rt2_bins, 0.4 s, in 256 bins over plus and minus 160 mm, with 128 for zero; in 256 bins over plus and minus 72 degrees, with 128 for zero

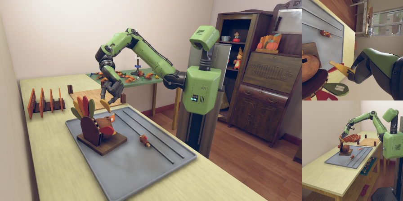R 542 -309 232, 74 -4 -67, -4 99 -10, 8, tips 15 31 124, 15 64 125, 6 45 64, -10 43 56. Base. Camera 1066 76 495, -87 -33 -37, -38 92 6

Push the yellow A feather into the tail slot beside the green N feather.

0 142 145 138 101 88 126 255 128 128 128 128 128 128 128 128 128 128 128 128 128 128 128
